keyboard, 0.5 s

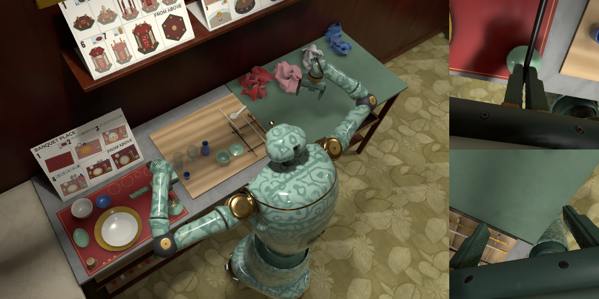R 461 1394 1213, -1 100 1, 97 1 -23, 99. L -207 1484 722, -2 100 4, 83 -1 56, 6. Base. Camera 1627, 3 84 54, 100 -3 0

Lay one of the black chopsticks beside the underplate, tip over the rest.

L> a67 f66 s58 x6
